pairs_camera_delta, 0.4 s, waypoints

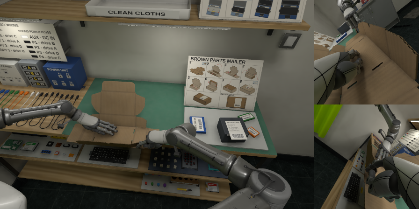R -28 219 934, -19 60 78, -95 -31 0, 0, tips 27 86 101, 32 118 131, 5 43 70, -11 41 64. L -336 170 1041, 12 71 69, -99 1 16, 37, tips 31 -108 96, 29 -155 104, 4 -167 108, -19 -156 105. Base. Camera 1661, 0 -72 -70

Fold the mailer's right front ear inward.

R: position x=-52 y=-37 z=+29 rotation rx=-5.2 ry=-9.5 rz=-7.8 thumb thumb_x=+0 thumb_y=+0 thumb_z=+1 index index_x=-1 index_y=+1 index_z=+0 middle middle_x=+0 middle_y=+0 middle_z=+0 ring ring_x=+0 ring_y=+0 ring_z=+0 | L: position x=-3 y=+10 z=+7 rotation rx=-0.2 ry=-2.2 rz=+3.0 grip=-15 thumb thumb_x=-1 thumb_y=+3 thumb_z=+4 index index_x=+0 index_y=+1 index_z=+0 middle middle_x=+5 middle_y=+20 middle_z=+19 ring ring_x=+0 ring_y=+0 ring_z=+0 | base forward=+0 left=+0 turn_left=+0.0
